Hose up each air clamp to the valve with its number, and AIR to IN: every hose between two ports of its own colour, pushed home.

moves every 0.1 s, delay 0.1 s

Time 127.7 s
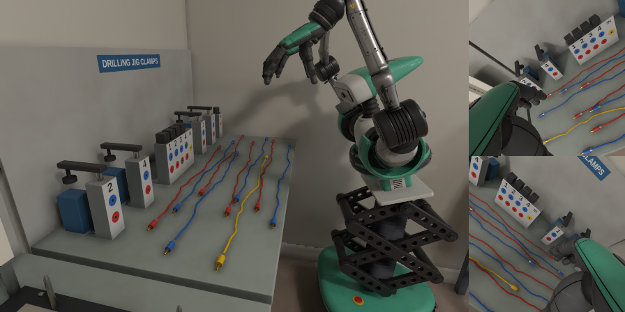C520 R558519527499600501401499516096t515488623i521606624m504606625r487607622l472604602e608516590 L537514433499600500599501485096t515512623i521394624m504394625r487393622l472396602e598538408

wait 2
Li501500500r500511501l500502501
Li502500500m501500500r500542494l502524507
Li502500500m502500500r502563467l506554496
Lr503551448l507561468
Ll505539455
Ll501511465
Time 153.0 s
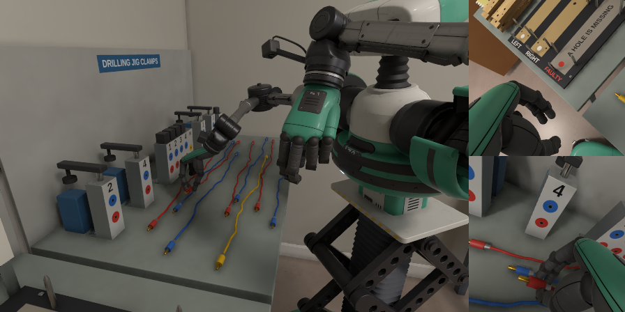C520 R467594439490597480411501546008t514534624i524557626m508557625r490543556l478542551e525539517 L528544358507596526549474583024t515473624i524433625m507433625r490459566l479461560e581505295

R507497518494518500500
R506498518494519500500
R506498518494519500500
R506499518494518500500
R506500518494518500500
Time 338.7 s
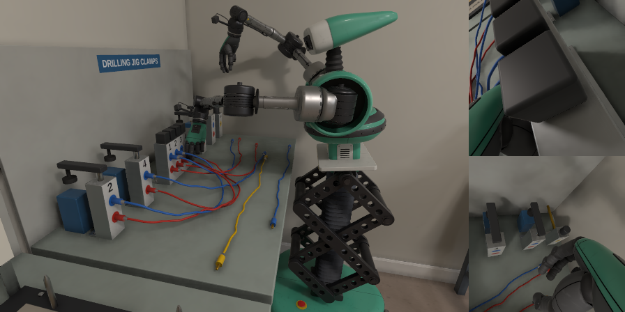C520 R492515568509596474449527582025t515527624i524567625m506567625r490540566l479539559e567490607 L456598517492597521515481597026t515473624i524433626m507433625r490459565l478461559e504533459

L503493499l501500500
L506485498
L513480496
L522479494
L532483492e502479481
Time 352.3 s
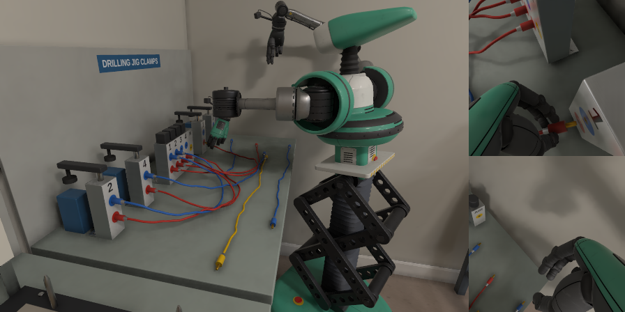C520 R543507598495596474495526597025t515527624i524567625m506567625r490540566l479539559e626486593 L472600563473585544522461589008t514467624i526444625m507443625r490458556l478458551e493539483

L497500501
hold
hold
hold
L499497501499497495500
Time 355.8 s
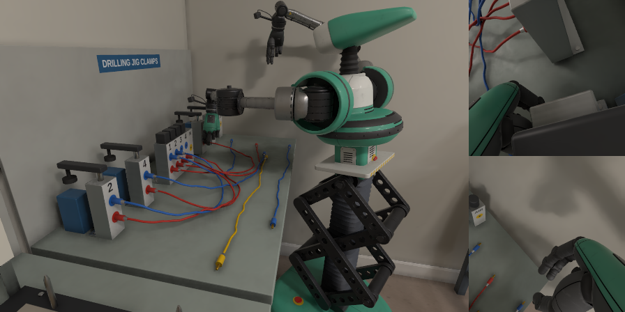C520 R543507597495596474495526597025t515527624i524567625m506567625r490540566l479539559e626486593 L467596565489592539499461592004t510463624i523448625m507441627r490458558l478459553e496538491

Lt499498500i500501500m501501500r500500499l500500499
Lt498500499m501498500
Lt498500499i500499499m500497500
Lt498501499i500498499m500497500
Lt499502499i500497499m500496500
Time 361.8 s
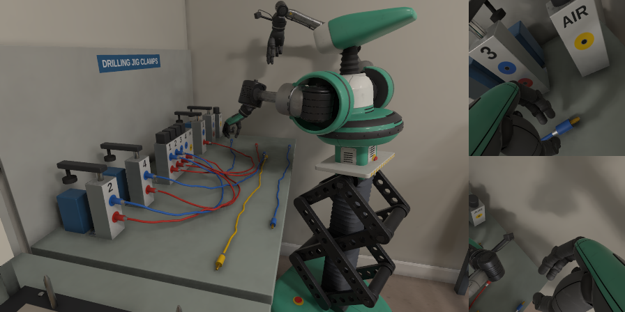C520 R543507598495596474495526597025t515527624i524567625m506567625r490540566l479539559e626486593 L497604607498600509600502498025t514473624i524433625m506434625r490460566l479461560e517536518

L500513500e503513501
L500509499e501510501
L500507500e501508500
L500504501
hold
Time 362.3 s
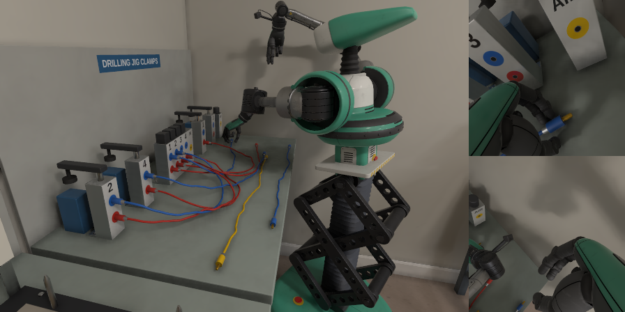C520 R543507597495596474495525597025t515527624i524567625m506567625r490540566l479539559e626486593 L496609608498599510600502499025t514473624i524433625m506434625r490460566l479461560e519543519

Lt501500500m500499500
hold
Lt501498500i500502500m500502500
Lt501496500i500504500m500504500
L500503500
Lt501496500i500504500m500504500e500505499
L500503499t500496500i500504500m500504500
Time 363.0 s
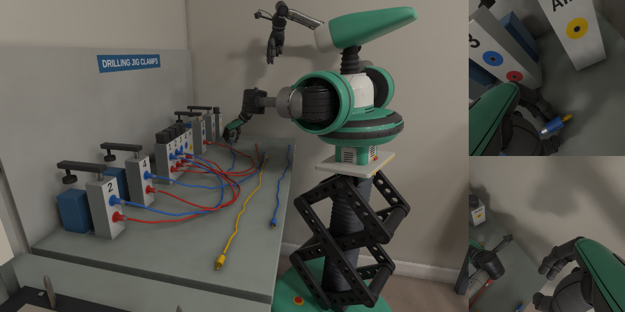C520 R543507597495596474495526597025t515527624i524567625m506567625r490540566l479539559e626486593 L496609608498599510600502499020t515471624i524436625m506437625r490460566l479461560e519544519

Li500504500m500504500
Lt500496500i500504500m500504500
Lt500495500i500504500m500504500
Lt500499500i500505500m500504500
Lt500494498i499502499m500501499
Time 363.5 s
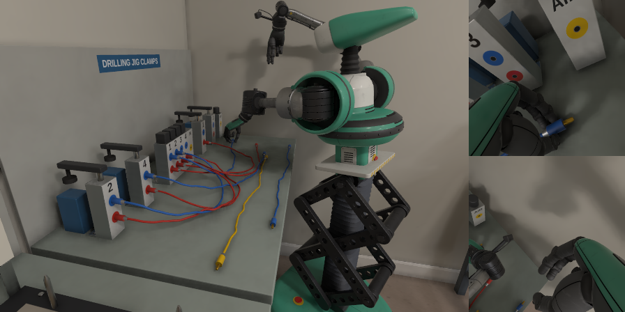C520 R544507597495596474495525597025t515527624i524567625m506567625r490540566l479539559e626485593 L497609608498599510600502499013t515469625i524441625m506442625r490460566l479461560e519544519

Lt501483494i498506497m500505497r500500498l500499498
Lt503472489i498510495m499509495r500500497l501500497
Lt503471488i498513495m499511494l501500497
Lt503473489r500500497l501500497
Lr500500497
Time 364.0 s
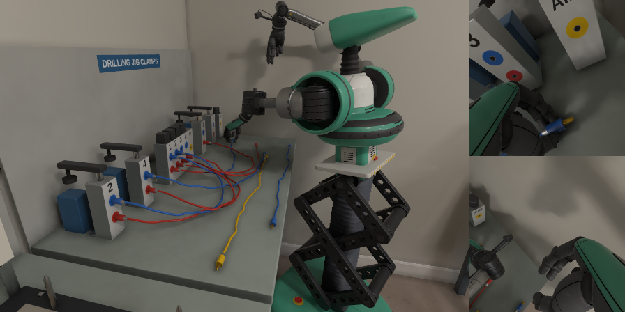C520 R543507597495596474495526597025t515527624i524567625m506567625r490540566l479539559e626486593 L496609608498599510600502499009t515466624i524442625m506443624r490460563l479461557e519545519

Lt503473489m500511495l500500498
Lm500512495r500500497l500500498
hold
L500502500i497514495r500499497l500499498
L500499499504500500500
L500495499508500500500
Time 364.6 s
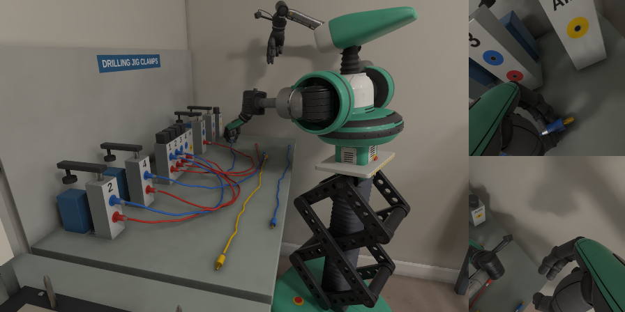C520 R543507597495596474495525597025t515527624i524567625m506567625r490540566l479539559e626485593 L496609608498599510600502499009t515466624i524442625m507444624r490460559l479461553e519545519

L499489498513500500500t503472489r500499498l500499499
L500485497517500499500
L501484495519500499500
L503484494518499499500t502479493i498512496m499510496r499499499l500499499
L506483493516497498500
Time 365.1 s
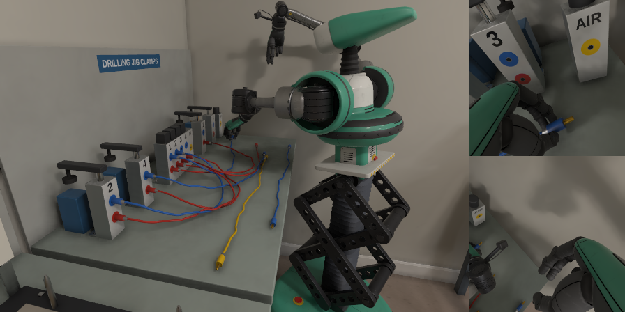C520 R543507598495596474495526597025t515527624i524567625m506567625r490540566l479539559e626485593 L496604608498594534600503499009t515466624i523441626m507443625r490459557l478459552e508542508

L510484491512493497500r500498499
L514486488507488495500
L517488485503484494500t502476490i498514495m499512494r500499500
L516490481501483494500t503473489i498515494m499513493
L513491478501482493500t503470488i497516494m499514493
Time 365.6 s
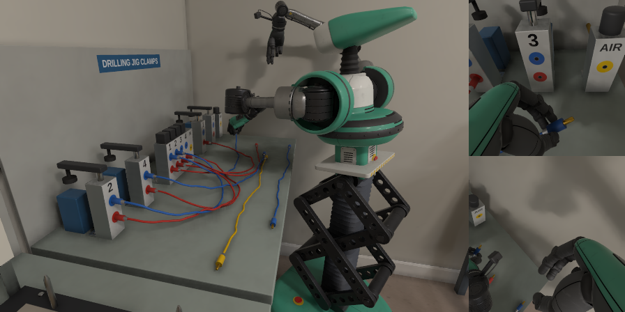C520 R543507598495596474495526597025t515527624i524567625m506567625r490540566l479539559e626485593 L502596603495586551599496516009t515466625i523441626m506443625r490457556l478458551e503540502

L507493476501482493500
L502494474501482493500t503470487
L497496474501482493500i498517493m499515493
L495497474500482493500
L494496474500482493500
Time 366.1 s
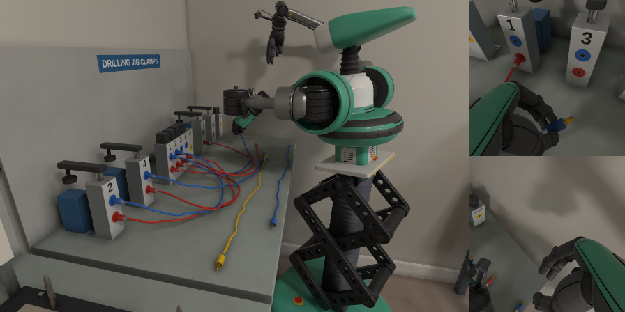C520 R543507598495596474495526597025t515527624i524567625m506567625r490540566l479539559e626485593 L505592590489585551587483546008t515465625i524441626m507443626r490457556l478458551e501541499

L494495474501482493500
L494494475501482493500
L493493475501483493500e493492489
L492492476501483494500e492485487
L491491477501482494500e493484487
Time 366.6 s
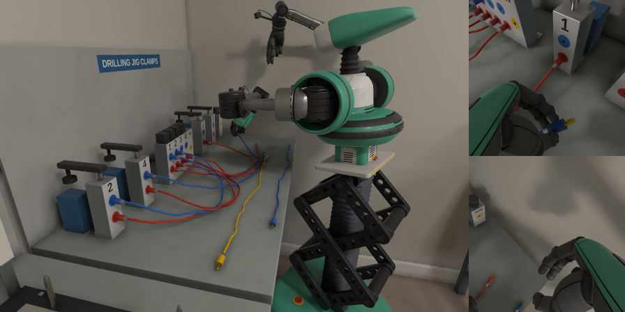C520 R543507598495596474495526597025t515527624i524567625m506567625r490540566l479539559e626486593 L502589577484586549566472570008t515466625i526443626m508443626r490457556l478458551e498541493

L490491478501482493500e494486488
L488491478501482493500e493485484
L485493480501483493500e494486485
L481494483501483493500e495486485
L472499489501487495500e496489487
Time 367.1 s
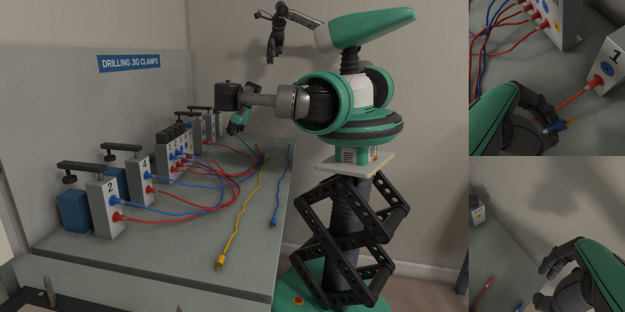C520 R543507598495596474495526597025t515527624i524567625m506567625r490540566l479539559e626486593 L496585565479586546536464586008t515466625i526443626m508443626r490457556l478458551e494533485

L464504495500492497500e497496491
L465507502e499501497
L472508505e500504500
L485505504e501501502
hold
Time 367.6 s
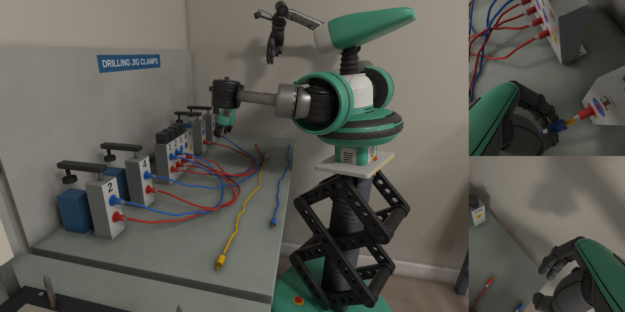C520 R543507598495596474495526597025t515527624i524567625m506567625r490540566l479539559e626486593 L480587563478587544522461589008t515466625i526443626m508443626r490457556l478458551e493531482

L500498500
hold
L498500500
L492501501
L485502501
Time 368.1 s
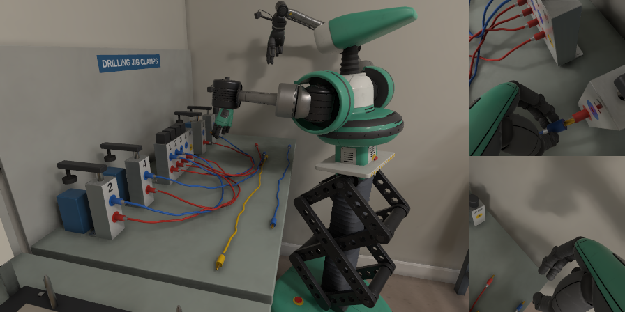C520 R543507597495596474495526597025t515527624i524567625m506567625r490540566l479539559e626485593 L479587563477587543523461589008t515466625i526443626m508443626r490457556l478458551e493531482

L484502502
L487501502
L491500502
L494499502
L496499501
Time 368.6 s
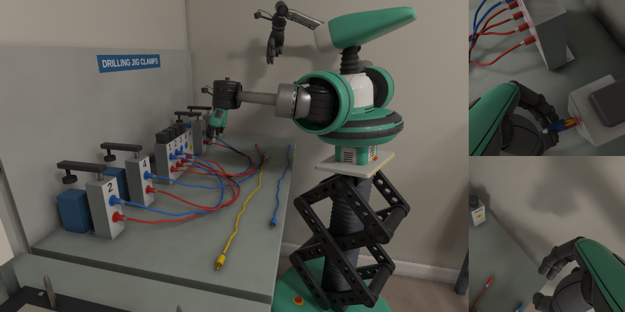C520 R543507598495596474495526597025t515527624i524567625m506567625r490540566l479539559e626485593 L472588564478587543523461589008t515466625i526443626m508443626r490457556l478458551e494531483

L497499501
hold
hold
hold
L498497501499498495500
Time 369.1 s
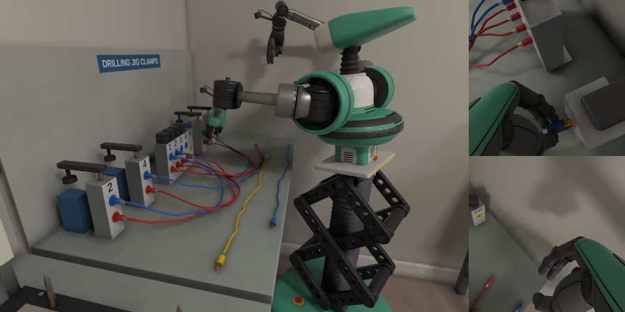C520 R543507598495596474495526597025t515527624i524567625m506567625r490540566l479539559e626485593 L471588564478587543523461589008t514466625i526443626m508442626r490457556l478458551e494531484

L497495502498497489500
L496494503498497486500
L494494503497497485500
L492494503497497486500
L491494503497498487500
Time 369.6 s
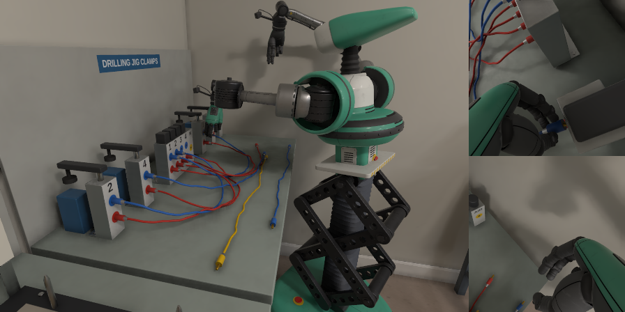C520 R544507597494596474495525597025t515527624i524567625m506567625r490540566l479539559e626485593 L471587565493591540512461591008t513465625i526443626m508442626r490457556l478458551e495532488

L492495502499498492500
L495498502500499497500
L498499501
hold
Lt506466484i494518493m497519490
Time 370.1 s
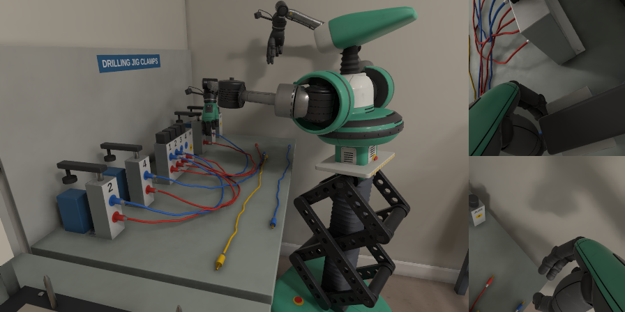C520 R543507597495596474495525597025t515527624i524567625m506567625r490540566l479539559e626485593 L469585565504593537505463593008t513465624i526443626m508442626r490457556l478458551e497532492

L495499503500496499500t507462480i494520491m497521488
L492498506500491498500t507461480i494521491
L489498508500488497500
L486498508500488498500t507461480m497522488
L485498508501492500500
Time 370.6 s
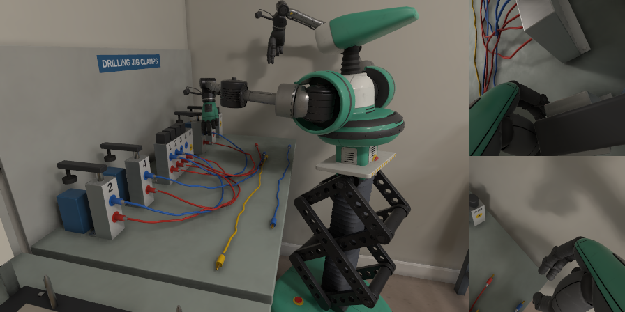C520 R544507597494597474495525597025t515527624i524567625m506567625r490540566l479539559e626486593 L468585566504593537494464593007t512464624i531444626m507441626r490457556l478458551e499533497

L484499507502498502500
L487500505503506505500
L487501503503512507500
L486501501503514508500
L486501501502512507500
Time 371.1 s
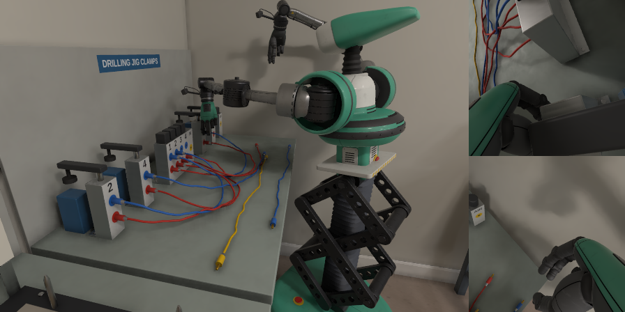C520 R545506597494597475495525597025t515527624i524567625m506567625r490540566l479539559e626485593 L467585566503593538496463593006t510461623i530442626m506439627r490457556l478458551e500532498

L485500502
L486499503501499502500
L492500501501498501500
L497501500500500501500
L500501499500501500500
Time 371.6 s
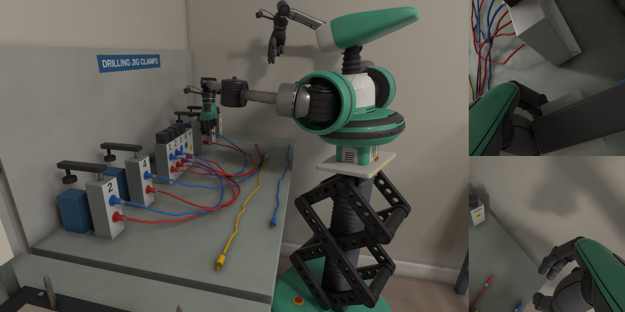C520 R545506597494596474495525597025t515527624i524567625m506567625r490540566l479539559e626486593 L467585566503592538504462592007t512463624i530442626m506440627r490457556l478458551e498532494

L501501499
L501501499
hold
hold
hold
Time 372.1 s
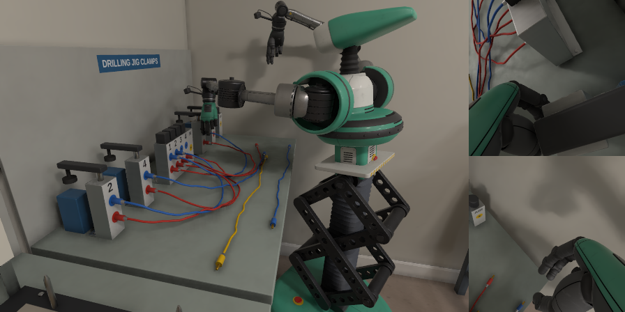C520 R543507598495596474495526597025t515527624i524567625m506567625r490540566l479539559e626486594 L467585566503592538504462592007t513463624i531443626m507441627r490457556l478458551e497532493

Lt507462480m498524487
Lt505472487i490516493m498517491r500501502l500501501
Lt503492496i492503497m499503496r500501503l501502505
Lt503507500i494493499m501493498r500502508l500501505
Lt503509500i497491499m501492499r500501505l501502507
Lt503509501i499491500m501492500
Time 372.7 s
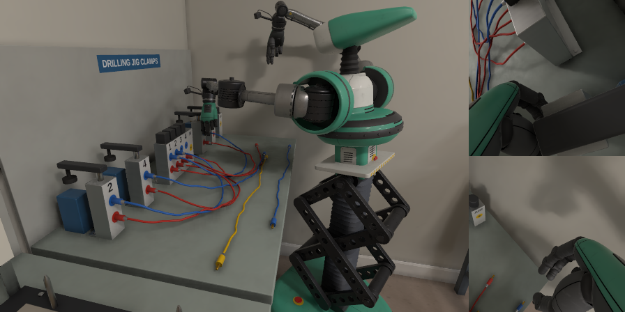C520 R543507598495596474495526597025t515527624i524567625m506567625r490540566l479539559e626486593 L467585566503592538505462592014t514467624i525439625m506438625r490459561l478460555e497532493

Li499495500m500496500r500500502
Lt500501500i499499500m500499500r500500502
Lm500501500r500500502
hold
L501498500r500501501
L503492499r500501501
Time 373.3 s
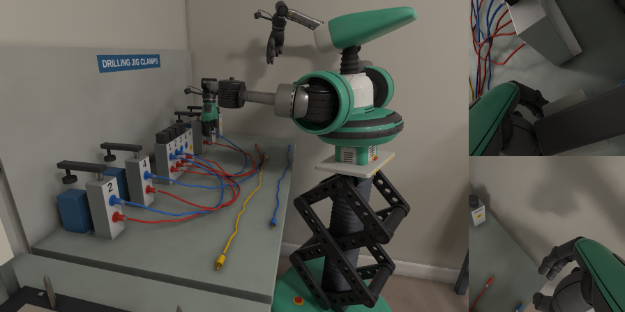C520 R543507598495596474495526597025t515527624i524567625m506567625r490540566l479539559e626485593 L468585566503592538505462592025t515473624i523433625m507433625r490459565l479461559e497532493

L506486499
L513480497
L521479494e496484490
L530483491e496476484
L538489490e496481484
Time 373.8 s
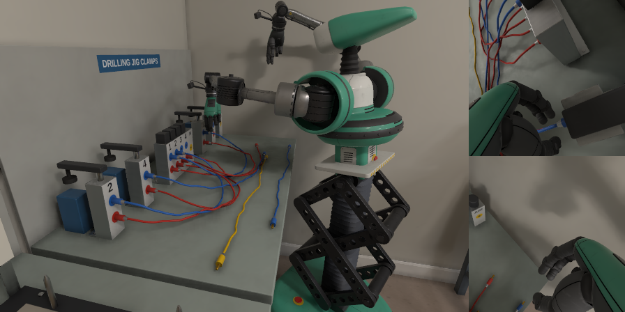C520 R543507598495596474495526597025t515527624i524567625m506567625r490540566l479539559e626486593 L473578564503592538505462592025t515473624i523433625m507434625r490460566l479461559e496528490

L541492489e497485486
L539494489e498487489
L525496493e500488494
Le500496497
hold
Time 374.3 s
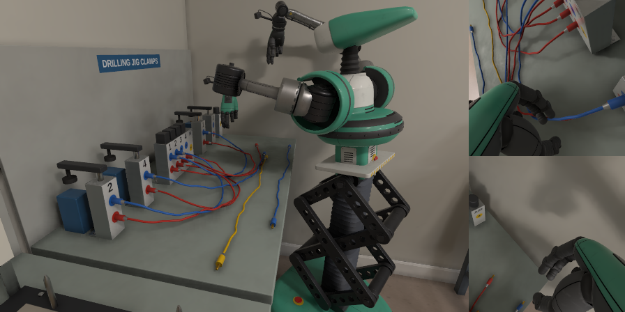C520 R543507597495596474495526597025t515527624i524567625m506567625r490540566l479539559e626486593 L491574560502592538505462592025t515473624i523433625m507434625r490460566l479461559e495519483

hold
L506491493498499500500
Re501500500 L513481486497498501500e501485492
L519472480497497502500e505471488
L522468476497496502500e508464484
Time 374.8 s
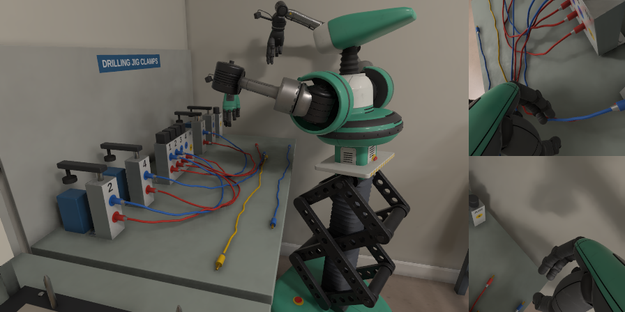C520 R543507598495596474495526597025t515527624i524567625m506567625r490540566l479539559e626486593 L494570557502593536504464593025t515473624i523433625m507434625r490460566l479461559e495516481

L523465474496495502500e511463485
L523465473495496502500e515461484
L523466474495496502500e515467485
L522467476496496502500e516470485
L518473480496497502500e513477488
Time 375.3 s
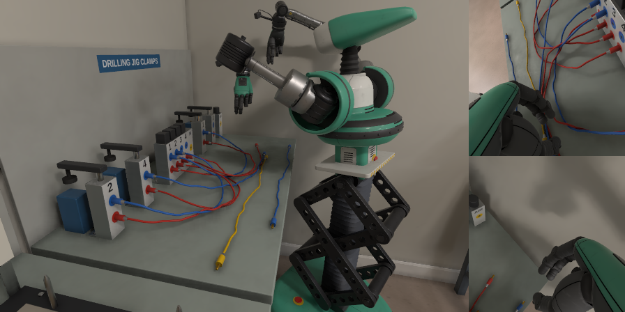C520 R543507598495596474495526597025t515527624i524567625m506567625r490540566l479539559e626486593 L505553544495595530498470595025t515473624i523433625m507434625r490460566l479461559e502498472

L514479484497498501500
L508489491498498500500
L502496497499499500500
hold
L500500501
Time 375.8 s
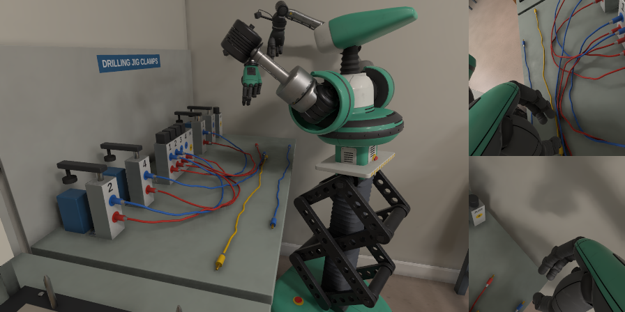C520 R543507597495596474495525597025t515527624i524567625m506567625r490540566l479539559e626485593 L512544537492596526495474596025t515473624i523433625m507434625r490460566l479461559e505491468

hold
B501502507
B502506520
B503511536
B503515550
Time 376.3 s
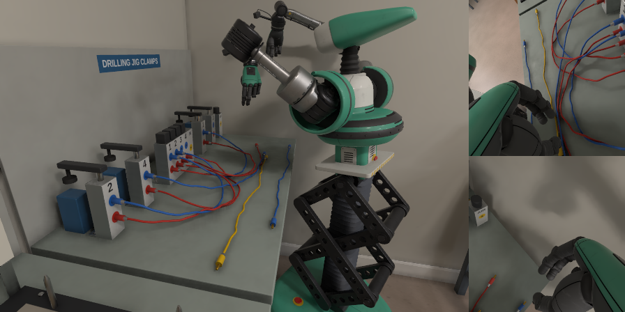C520 R541507596495596474493526596025t515527624i524567625m506567625r490540566l479539559e623485593 L510544535491596525493474596025t515473624i523433625m507434625r490460566l479461559e505491466

B504518561
B505520569
B505522574
B505522575
B505521573
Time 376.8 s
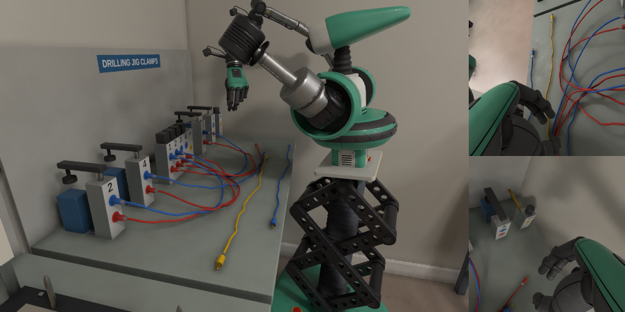C520 R511507572501596474472526592025t515527624i524567625m506567625r490540566l479539559e593485588 L495545505486596523472474592025t515473624i523433625m507434625r490460566l479461559e506491437

B505520568
B504518560
B503514549
B502510535
B502506520
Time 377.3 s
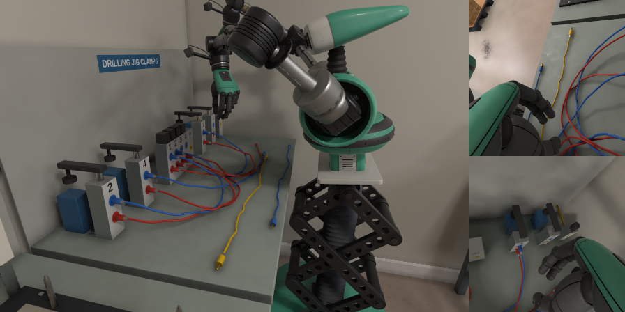C520 R487507540507597475451525583025t515527624i524567625m506567625r490540566l479539559e563485575 L487545472481596519451474583025t515473624i523433625m507434625r490460566l479461559e514491409

hold
hold
hold
hold
hold
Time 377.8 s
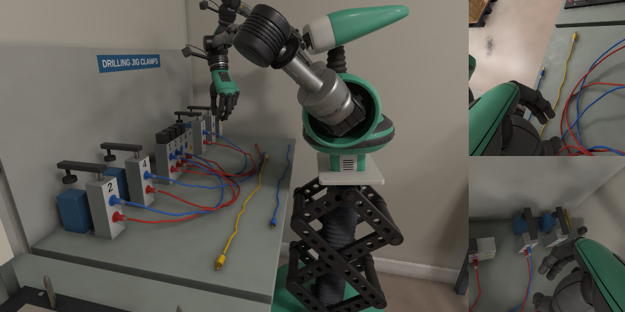C520 R485507536508596475448526582025t515527624i524567625m506567625r490540566l479539559e559485573 L487545468480596518448474582025t515473624i523433625m507434625r490460566l479461559e515491405

hold
hold
hold
R509510505500508500500
R518521509500516500500
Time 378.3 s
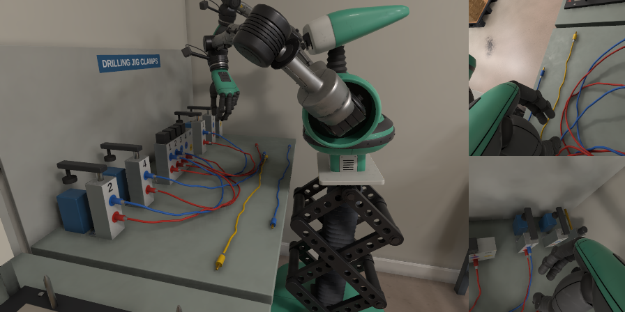C520 R484507535508596475448526582025t515527624i524567625m506567625r490540566l479539559e559485573 L487545467480596518448474581025t515473624i523433625m507434625r490460566l479461559e515491405

R522526512500519500500
R520526513500519499500
R517527514501520499500
R516528515501520499500
R515528515500519499500e510506512
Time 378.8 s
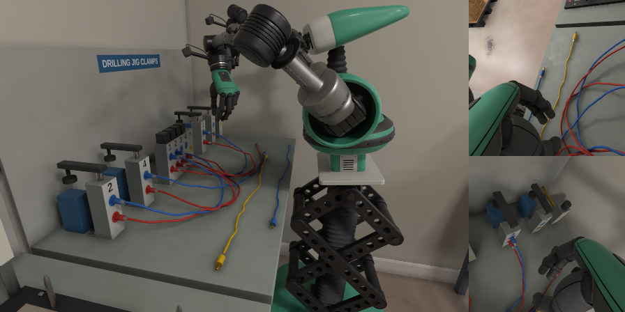C520 R493520542499597474477525594025t515527624i524567625m506567625r490540566l479539559e564489581 L487544467480596518448474581025t515473624i523433625m507434625r490460566l479461559e515491405

R514528515500519499500
R513528515501519499500
R513529515501519499500
R513529515500519499500
R513529515500520499500
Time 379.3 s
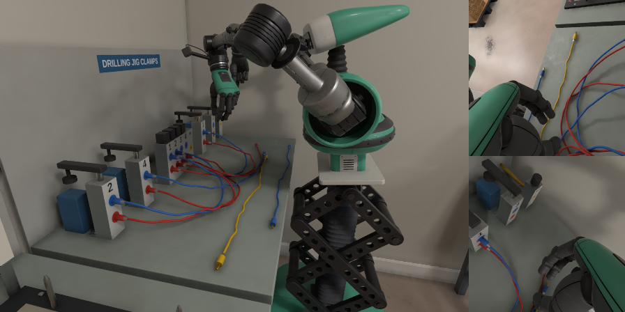C520 R500535550491597476511525596025t515527624i524567625m506567625r490540566l479539559e569493588 L487545467480596518448474581025t515473624i523433625m507434625r490460566l479461559e515491405

R514528515500520499500
R514528515501519499500e507509508
R514528515502519498500e506508507
R514528514502519497500e503508506
R513527514503519497500
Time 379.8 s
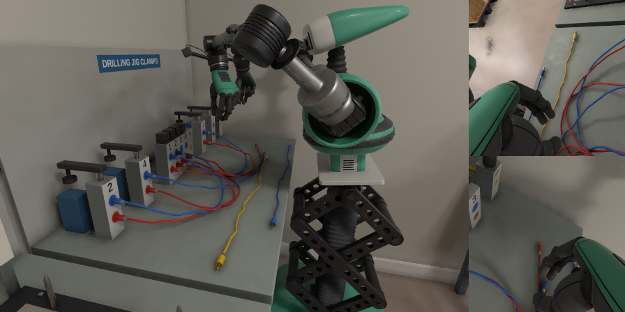C520 R507550558485597481544523587025t515527624i524567625m506567625r490540566l479539559e572499593 L487545467480596518448474582025t515473624i523433625m507434625r490460566l479461559e515491405

R513527513504518496500
R514527513504518496500
R514527513503519496500
R514527513504519496500
R514527513504518496500
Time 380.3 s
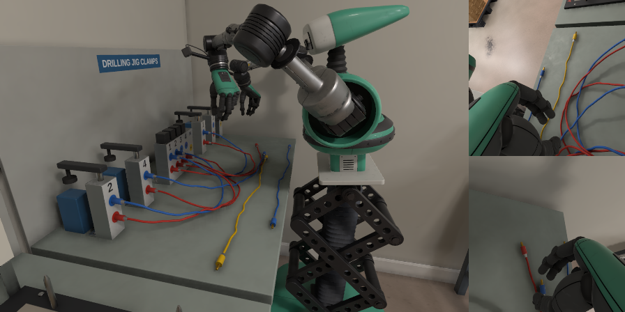C520 R514565566486599492572516568025t515527624i524567625m506567625r490540566l479539559e572504596 L487545467480596518448474581025t515473624i523433625m507434625r490460566l479461559e515491405

R514527514504518496500e500509504
R514527514503519496500e500508503
R514527513503519496500
R514527513504519496500
R514527513504518496500
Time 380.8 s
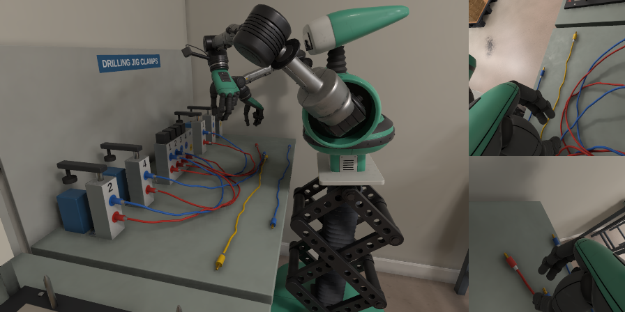C520 R521579574492600503591506540025t515527624i524567625m506567625r490540566l479539559e572509598 L487545467480596518448474582025t515473624i523433625m507434625r490460566l479461559e515491405

R513526513503518496500
R513525513503517496500
R512522512503515497500e502518506
R507514507502509498500e503513505
Re501506502
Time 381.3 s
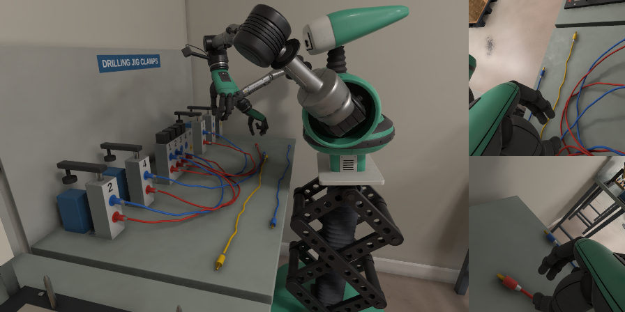C520 R528593581501599510600498510025t515527624i524567625m506567625r490540566l479539559e572516601 L487545467480596518448474581025t515473624i523433625m507434625r490460566l479461559e515491405

hold
hold
hold
hold
hold
R499499500
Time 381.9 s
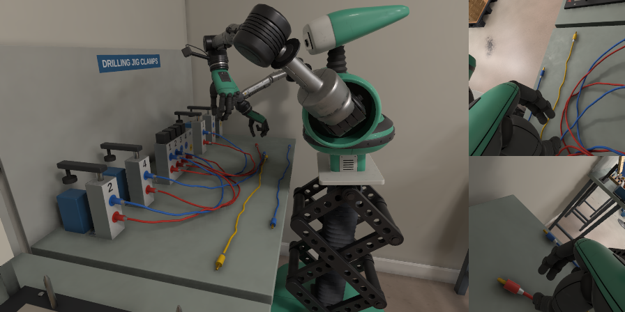C520 R529594582502599511600497507025t515527624i524567625m506567625r490540566l479539559e573518601 L487545467480596518448474581025t515473624i523433625m507434625r490460566l479461559e515491405

hold
R500500500500501500500
hold
hold
R500515508502500500500
